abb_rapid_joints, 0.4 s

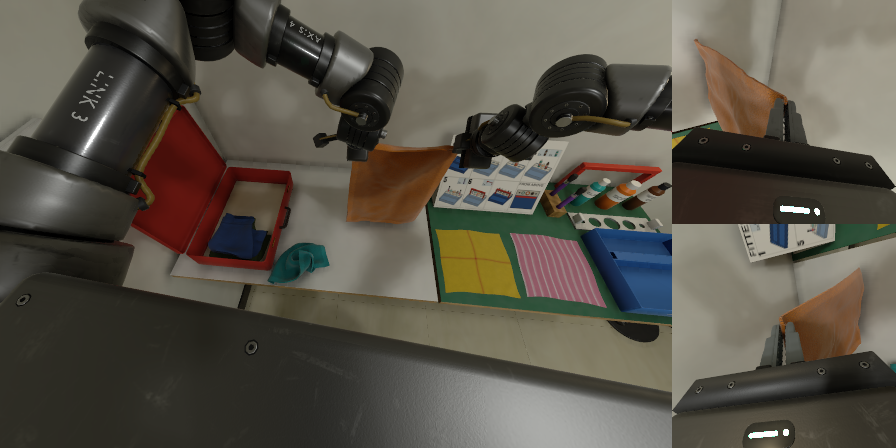R joints 104 36 -108 110 -59 -34 64, 651 -220 1220, 70 6 -71, -71 -6 -70, 6. L joints 111 -1 -118 99 -70 -26 106, 628 43 1220, 70 6 -71, 71 6 70, 4. Torso joints 937. Base. Head 10 58. Camera 119 12 1618, 52 9 -85, 17 -98 0
T_ROB_R: MoveAbsJ [103.9,35.8,-108.2,109.8,-58.6,-34.0,63.8], vmax, fine, tool0;
T_ROB_R: g_MoveTo 6.3;
T_ROB_L: MoveAbsJ [111.5,-1.0,-118.0,99.3,-70.3,-26.5,105.7], vmax, fine, tool0;
T_ROB_L: g_MoveTo 4.1;
Set_torso [937.1];
Set_base [0.0,0.0,0.0];
Set_head [10.0,58.1];

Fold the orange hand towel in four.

T_ROB_R: MoveAbsJ [100.9,36.8,-110.0,115.0,-59.5,-37.6,67.4], vmax, fine, tool0;
T_ROB_R: g_MoveTo 7.6;
T_ROB_L: MoveAbsJ [108.3,-2.9,-119.0,103.7,-72.3,-28.5,112.6], vmax, fine, tool0;
T_ROB_L: g_MoveTo 2.3;
Set_torso [938.5];
